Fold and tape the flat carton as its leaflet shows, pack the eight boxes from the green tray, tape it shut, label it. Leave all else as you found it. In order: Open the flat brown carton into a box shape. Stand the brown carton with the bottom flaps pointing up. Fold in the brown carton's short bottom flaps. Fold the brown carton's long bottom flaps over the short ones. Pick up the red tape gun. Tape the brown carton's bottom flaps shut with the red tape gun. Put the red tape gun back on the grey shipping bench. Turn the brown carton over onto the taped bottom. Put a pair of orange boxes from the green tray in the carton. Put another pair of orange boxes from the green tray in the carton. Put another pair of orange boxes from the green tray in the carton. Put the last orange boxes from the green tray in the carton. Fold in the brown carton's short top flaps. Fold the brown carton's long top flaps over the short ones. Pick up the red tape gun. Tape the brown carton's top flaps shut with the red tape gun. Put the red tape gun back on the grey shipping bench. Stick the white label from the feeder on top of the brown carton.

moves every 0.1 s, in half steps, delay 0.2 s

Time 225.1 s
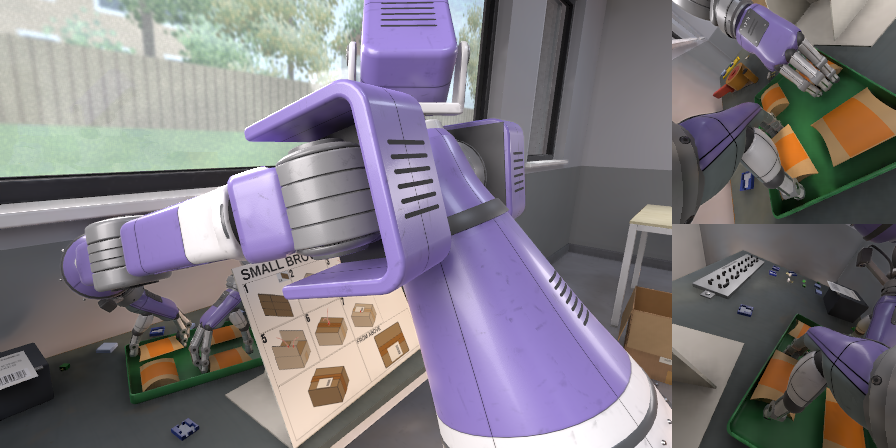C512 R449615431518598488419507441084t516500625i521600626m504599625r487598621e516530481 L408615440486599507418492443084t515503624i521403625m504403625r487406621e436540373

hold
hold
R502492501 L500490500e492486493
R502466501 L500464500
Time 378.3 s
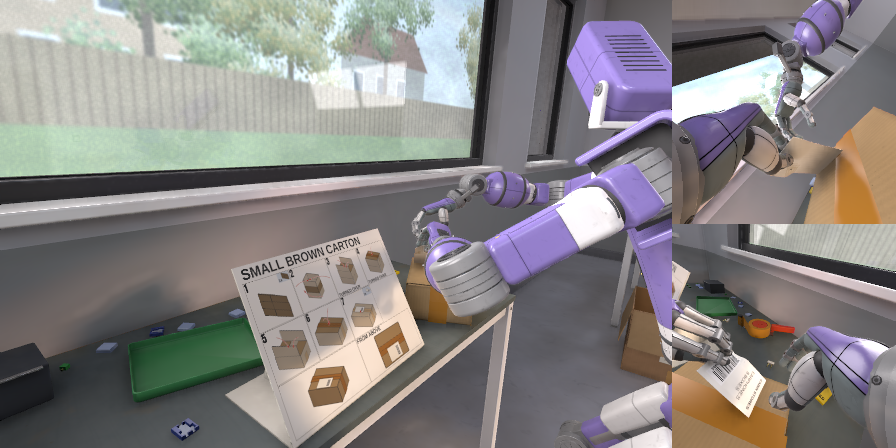C512 R579576538479592467404487526045t515517624i521576625m504577625r488577622e687544549 L572578512476561576478573435000t515461624i521450625m504449625r487454621e556552389

R496528482 L496540488474500507500
R495524483 L497536490476500506500
R496516488 L498522493484500503500
hold
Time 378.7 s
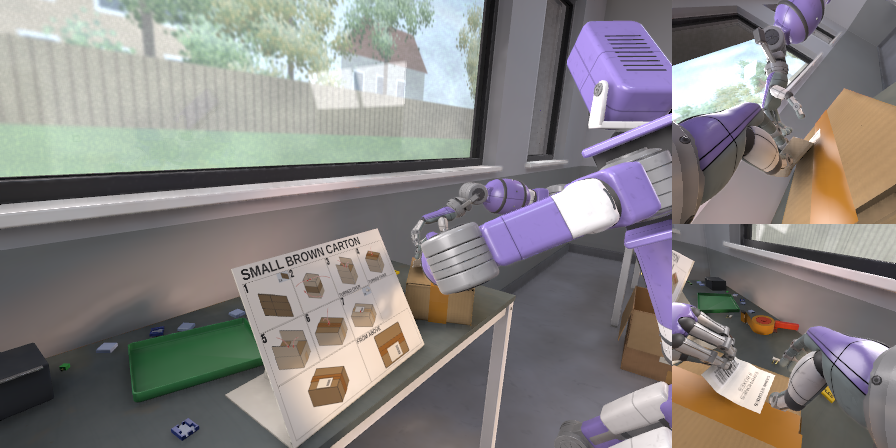C512 R578582534479592467404487526045t515517624i521576625m504577625r488577622e687546548 L571587509472572564475559423000t515461624i521450625m504449624r487454621e553544392

hold
hold
R496506488
R493512474
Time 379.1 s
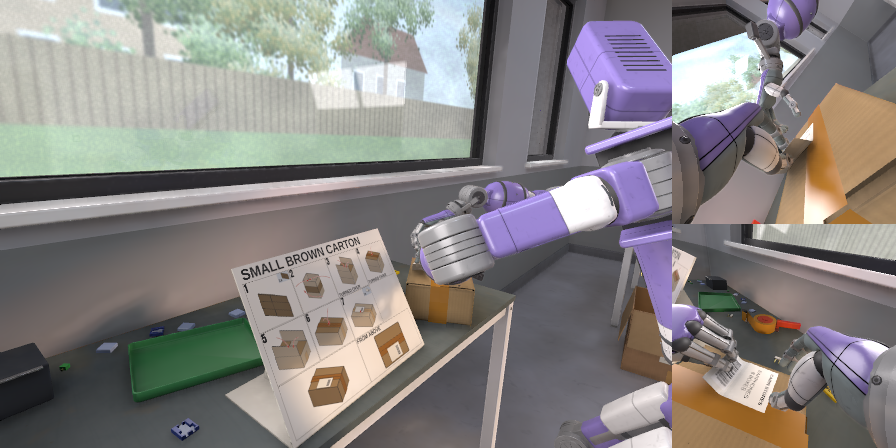C512 R578583533479592467404487526045t515517624i521576625m504577625r488577622e686547548 L571588508472574562475557421000t515461624i521450625m504450624r487454621e552543393

R488520457 L500502500
R488524451
R490526458
R493524472
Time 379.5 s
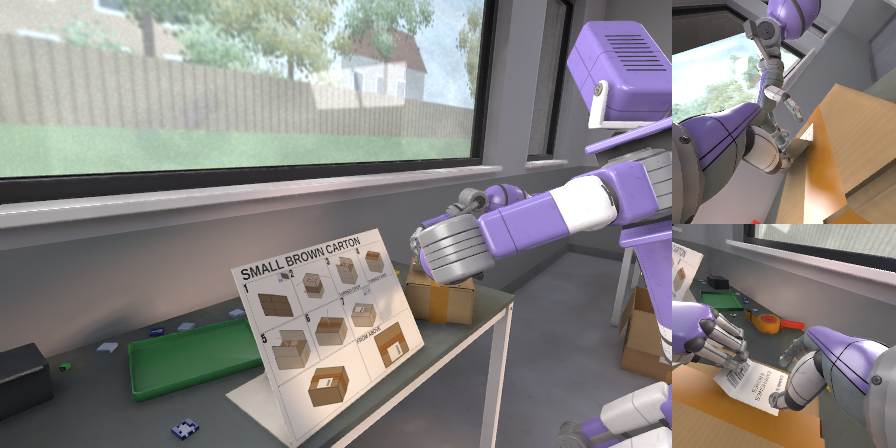C512 R576587525479592467404487526045t515517624i521576625m504577625r488577622e684550546 L571588508472574562475557421000t515461624i521450625m504450624r487454621e552543393

R496522488
R500520496
R500516500
Rt499501500
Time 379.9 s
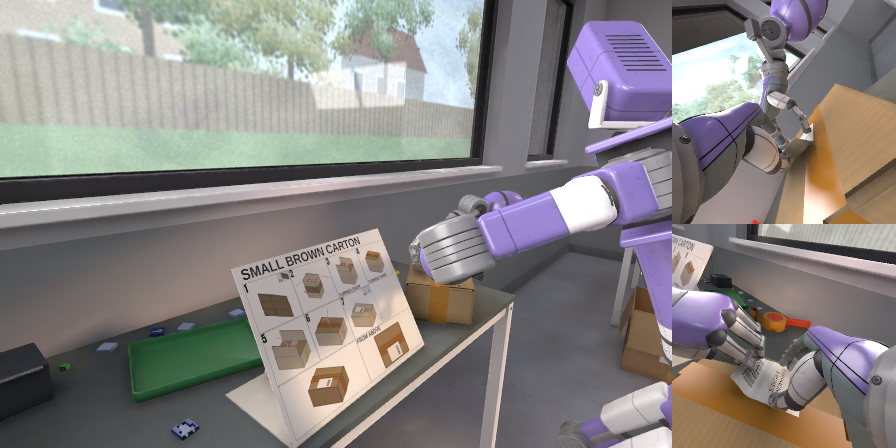C512 R575590522478592467404487526045t516517624i521576625m504577625r488577622e683553545 L571588508472574562475557421000t515461624i521450625m504450624r487454621e552543393

R499514497
Rt498501501
Lt501494498i499506498m500502499
Rt498501501r499501500 Lt500498499i500502499m500501499
Lt500501500i500499500m500499500r500499500
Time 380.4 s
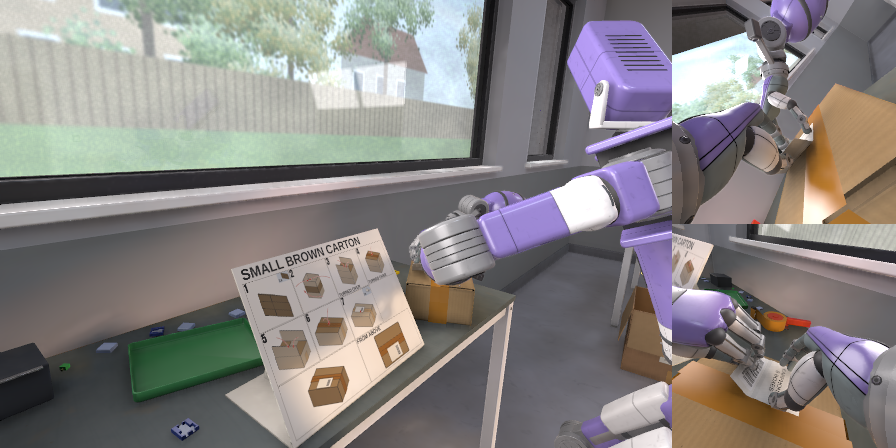C512 R575590522479592467404487526044t516517624i521576625m504577625r488577622e682553545 L571588508472574562475557421000t515461624i521450625m504450624r487454621e552543393

Rt498501500 Lt500501500i500498500m500498500r500498500
Lt500502500i500498500m500497500r500497500
Rr501499500 Lt500503500i500497500m500497500r500497500
Rt497501500 Lt501506500i500493500m500492500r500493500
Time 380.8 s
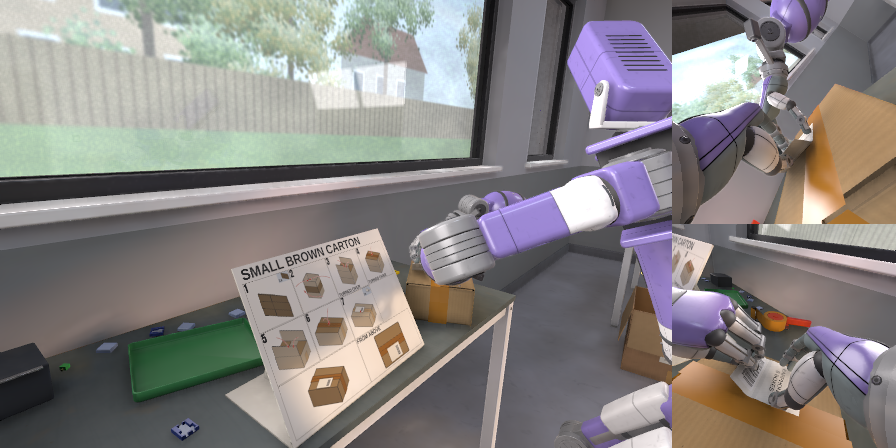C512 R575590522479592467404488526044t516517624i521576625m504577625r487577622e682553545 L571588508472574562475557421000t515463624i521448625m504448624r487452621e552543393

Lt501513500i500486500m500487501r500487500
Lt501515500i500487500m500488501r500482501
Rt497500500 Lt500513500m500492501r500487500
Rr499500500 Lt500509500
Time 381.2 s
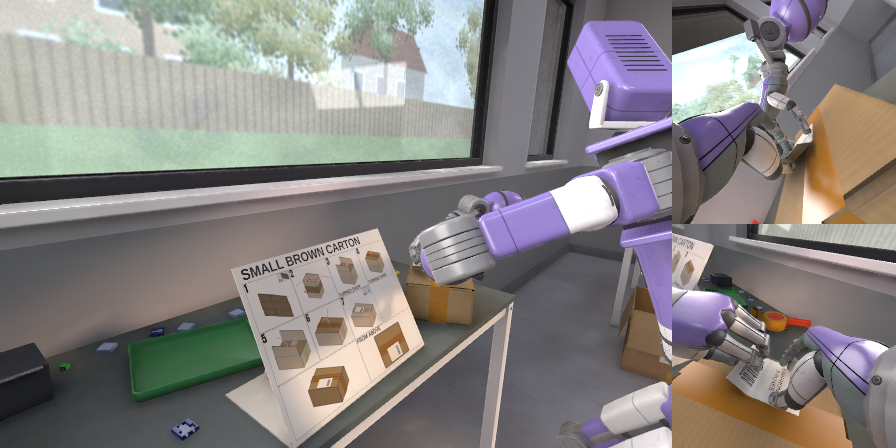C512 R575590522479592467404487526043t516518624i521576625m504577625r488577622e682553545 L571588508472574562475557421023t516474624i521436625m504436625r487439621e552543393

hold
Rt495499500 Lt499505500
Lt499504500
Lt499503501
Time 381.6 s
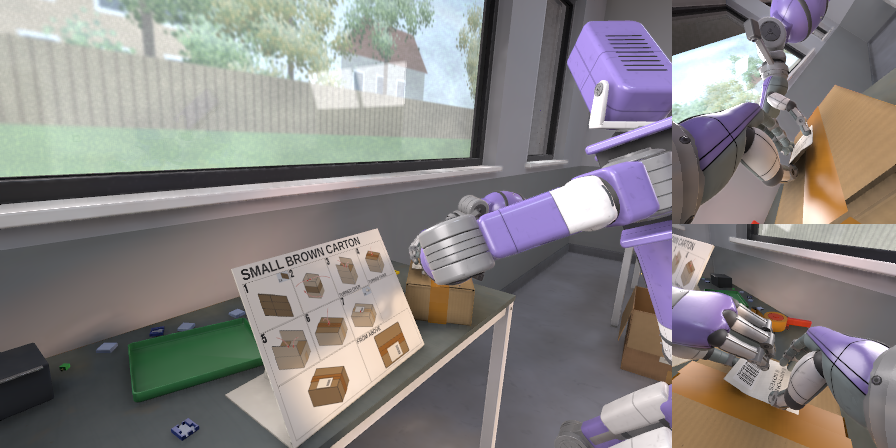C512 R575590521479592467404487526043t516518624i521576625m504577625r488577622e682553545 L571588509472573562475557422031t516479624i521433625m504433625r487432621e552543393

R501514503t495499500
Rt494499500 Lt499502501
Rt494498500r500501500 Lt499501501
L498502499
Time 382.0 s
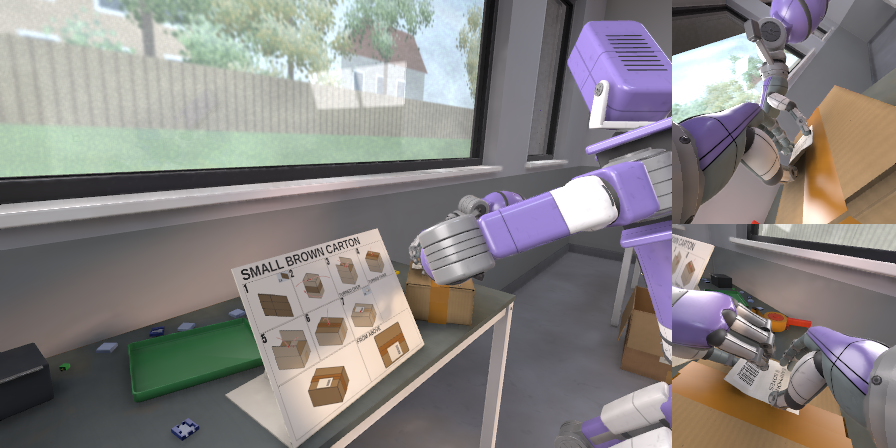C512 R575590521479592467404487526043t516518624i521576625m504577625r487577622e682553545 L571588508472573562475557422031t515479624i521433625m504433625r487432621e552543393

L494502483t500500501
Rt493498500 L489502466
L488500457498498499500t501500500e503488456
L489500455498494495500e503484458
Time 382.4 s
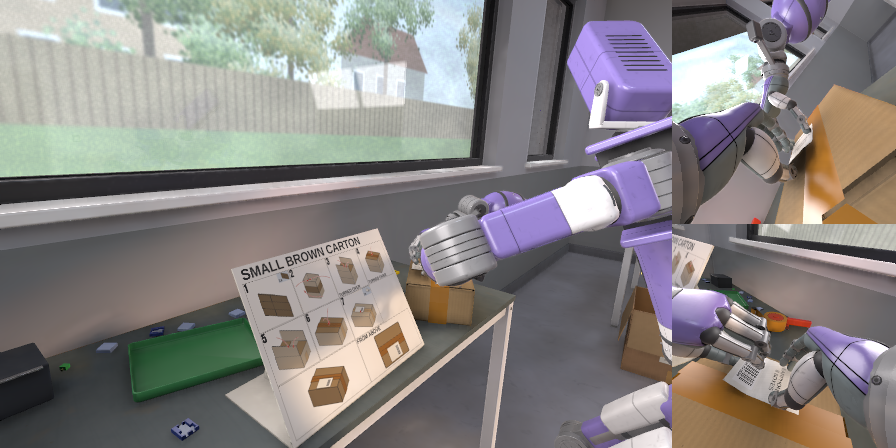C512 R575590521479592467404487526043t516518624i521576625m504577625r487577622e682553545 L570588504472574562475556421030t514477625i521433625m504433625r487432621e553543389

Rt493497500 L492500452494488483500
Rr500499500 L494500447487480472500t500497499
Rt492497500 L497498445483474464500
L497498444482472461500t500497500
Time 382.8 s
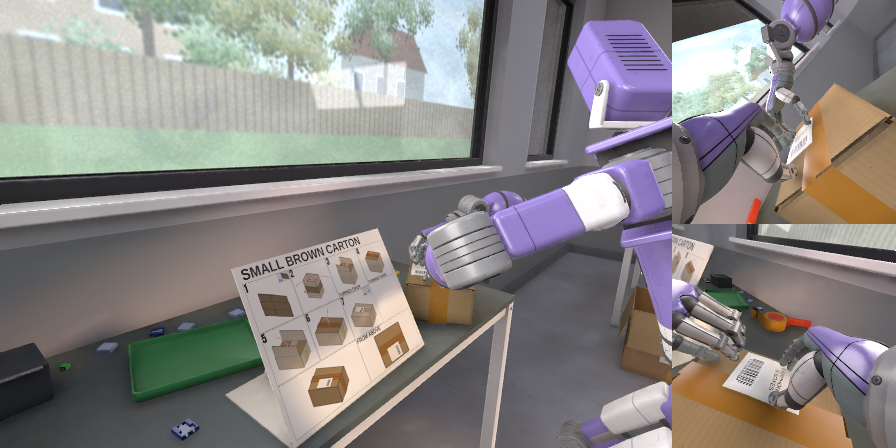C512 R575590521479592467404487526043t516518624i521576625m504577625r487577622e682553545 L569588494476579556488555417029t515477625i521433625m504433625r487432621e553538380

L496498443482472461500
L496498443482472461500
Rt492497500 L497502445482472461500
L496512454485476467500
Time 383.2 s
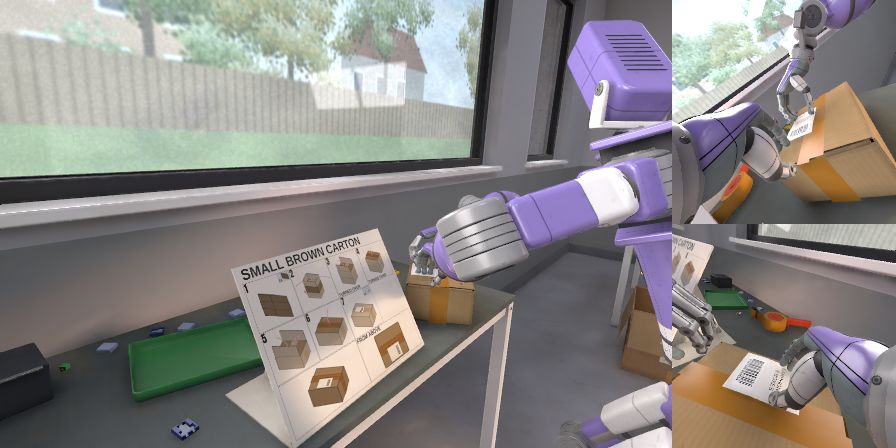C512 R575590521479592467404487526044t516518624i521576625m504577625r487577622e682553545 L569588481490590542520543412026t515474625i521433625m504433625r487432621e554532372

Rt491496500 L499542474491486479500e504502495
L501570496495492490500
L502570511
R502516501 L503552516498500499500
